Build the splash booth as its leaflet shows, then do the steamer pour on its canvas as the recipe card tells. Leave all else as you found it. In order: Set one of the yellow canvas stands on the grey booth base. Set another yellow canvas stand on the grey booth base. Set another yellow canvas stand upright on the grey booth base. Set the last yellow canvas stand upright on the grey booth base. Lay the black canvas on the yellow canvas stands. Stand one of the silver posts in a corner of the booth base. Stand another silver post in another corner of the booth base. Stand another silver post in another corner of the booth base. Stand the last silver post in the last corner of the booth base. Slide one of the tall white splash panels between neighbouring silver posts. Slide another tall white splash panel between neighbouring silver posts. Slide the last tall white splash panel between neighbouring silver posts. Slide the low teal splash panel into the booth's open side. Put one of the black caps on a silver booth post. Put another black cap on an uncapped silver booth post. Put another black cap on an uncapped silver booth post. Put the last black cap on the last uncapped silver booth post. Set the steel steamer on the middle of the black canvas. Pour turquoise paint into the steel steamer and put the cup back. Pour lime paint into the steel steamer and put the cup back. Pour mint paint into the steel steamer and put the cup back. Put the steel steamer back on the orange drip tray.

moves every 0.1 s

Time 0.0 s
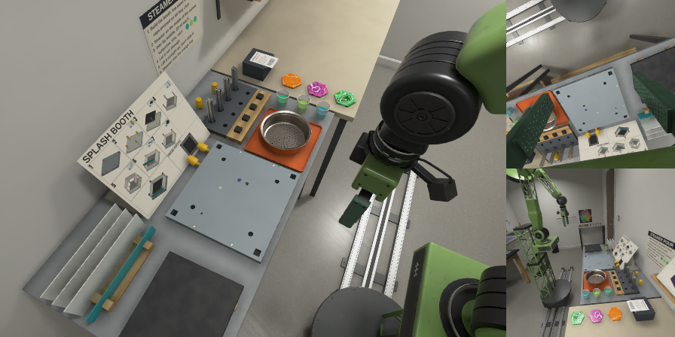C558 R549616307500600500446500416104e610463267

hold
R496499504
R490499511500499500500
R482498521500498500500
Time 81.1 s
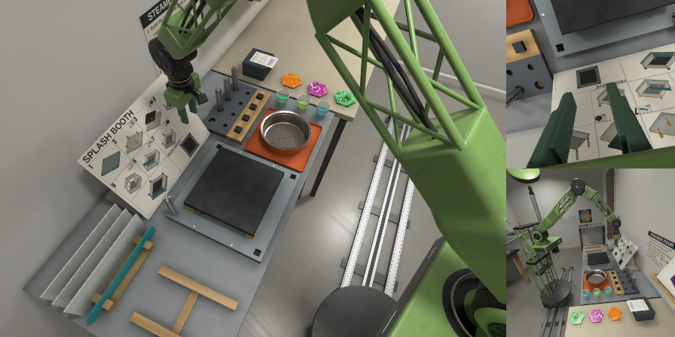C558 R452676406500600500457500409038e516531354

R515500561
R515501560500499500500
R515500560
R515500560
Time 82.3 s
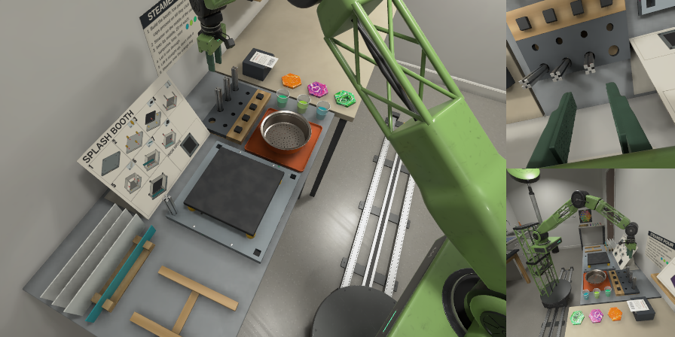C558 R468676467500600499458499409038e529555388

hold
hold
hold
R500504500e500505500
R500512500e500512500
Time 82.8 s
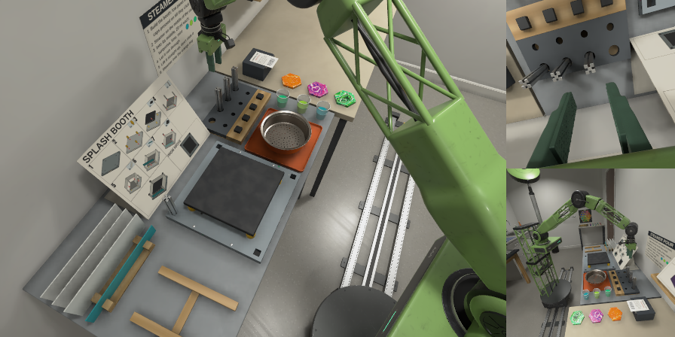C558 R468676467500600500458500409038e529556388

R500521500e499520500
R500526500e499524501
R500527500e499525501
R500525500e499523500
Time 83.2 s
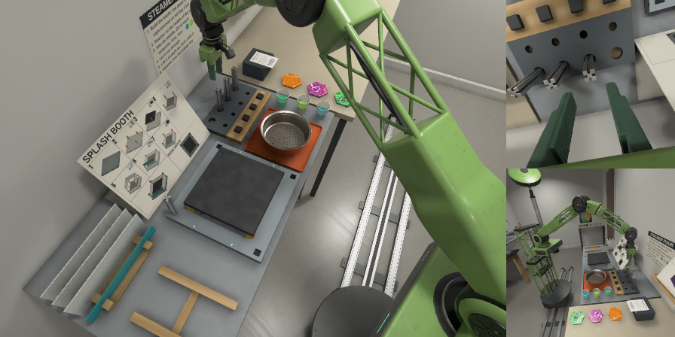C558 R468686467500600500458500409038e529565388

R500521500e500521500
R500519500e500520500
R500519500e500520500
R500516500e500518499
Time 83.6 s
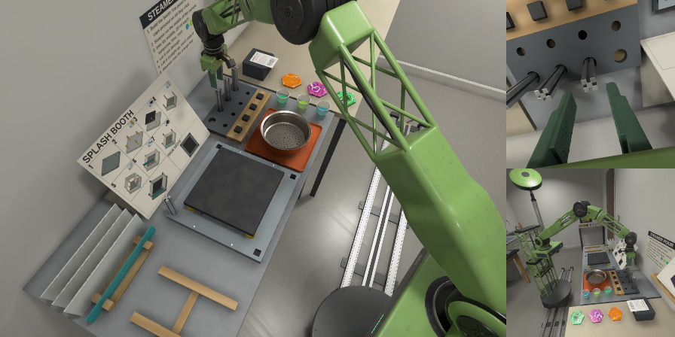C558 R468696467500600500458500409038e529574388

R500508500e501512498
Re500504499
hold
hold
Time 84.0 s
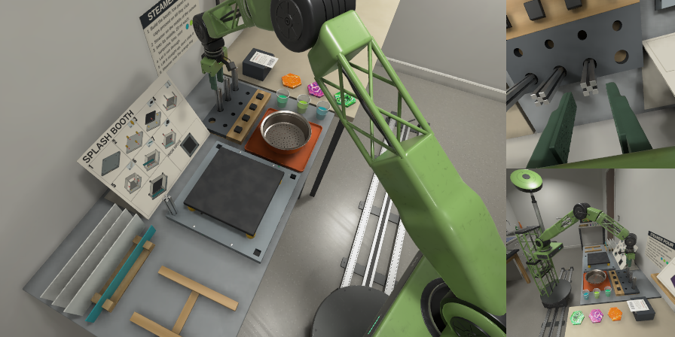C558 R468698467500600500458500409038e529577388

R500502500
hold
R500507500
R500515500
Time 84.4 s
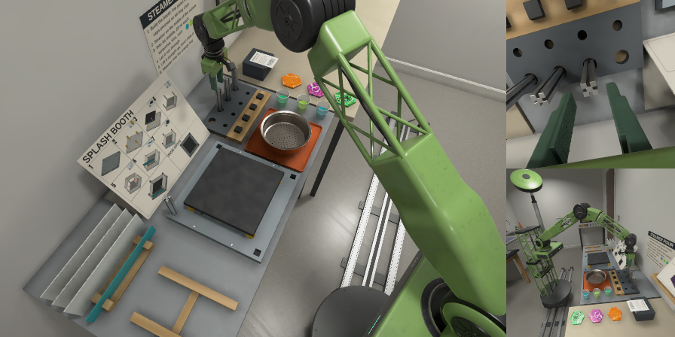C558 R468698467500600500458500409038e529578388

R500524500500501500500
R500528500
R500528501
R500526501
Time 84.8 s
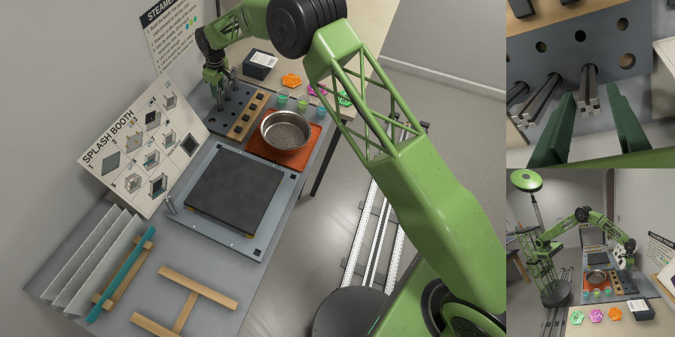C558 R468710467500600500457500409038e527584390

R500521500501501500500
R500516500
R500509499500500500500
hold
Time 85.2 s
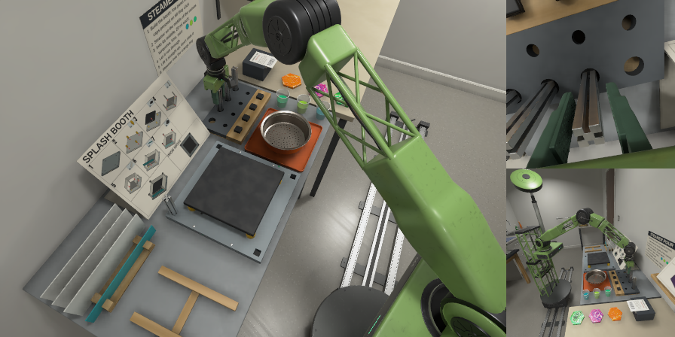C558 R468717467500600500457500410038e526588392

hold
R500500500500500500462
hold
hold
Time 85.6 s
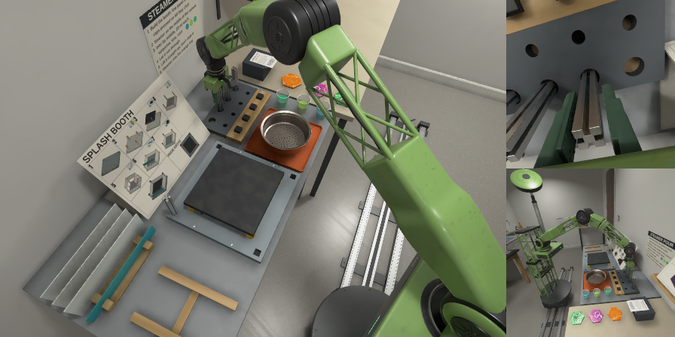C558 R468717467500600500457500410022e526588392

hold
hold
hold
hold
hold
